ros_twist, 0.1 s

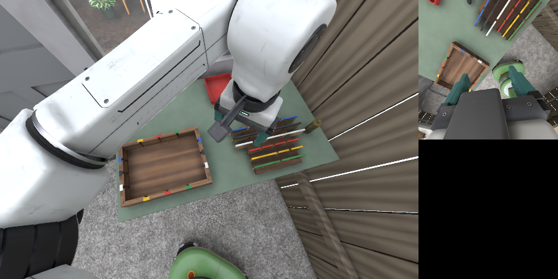R 670 231 315, 0 0 -100, -4 -100 0, 90. Base. Head 27 67. Camera 494 221 644, 34 17 -92, 45 -89 0

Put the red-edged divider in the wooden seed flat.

twist: {linear: {x: 0.148, y: -0.151, z: -0.132}, angular: {x: -0.01, y: 0.01, z: -0.87}}
gripper: {position: 0.054}
cmd_vel: {linear: {x: 0.000, y: 0.000}, angular: {z: 0.00}}
head: {pan: 0.00, tilt: 0.00}
